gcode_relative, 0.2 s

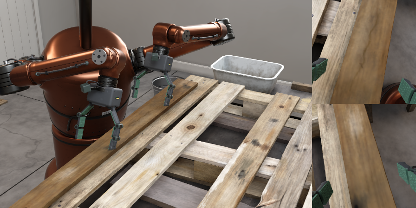R 763 -48 180, 30 -30 -91, -71 -71 0, 121. L 517 197 179, 30 -30 -91, -71 -71 0, 130. Camera 1888 -156 860, -87 24 -44, 27 96 0

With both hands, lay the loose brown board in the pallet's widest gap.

T1 G91 G1 X4.3 Y-4.6 Z-12.7
T2 G91 G1 X0.0 Y-0.2 Z-13.1
